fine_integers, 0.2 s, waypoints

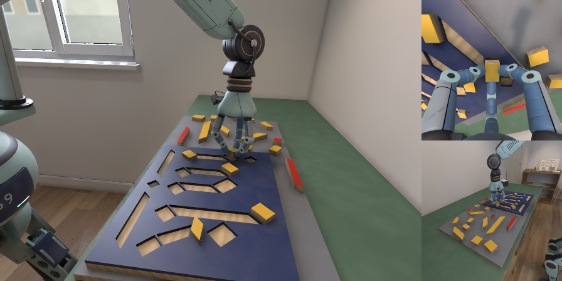R 524 238 57, -1 -10 -99, 95 31 -4, 24, tips 0 -20 146, 17 10 146, -17 9 146. Base. Camera 559 -284 324, -16 89 -43, 98 19 2
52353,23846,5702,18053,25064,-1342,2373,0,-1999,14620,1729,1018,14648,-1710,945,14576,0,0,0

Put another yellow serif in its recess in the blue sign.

52294,23765,5602,18099,25138,-1360,894,0,-1601,14473,1343,717,14483,-1472,859,14471,2,0,0
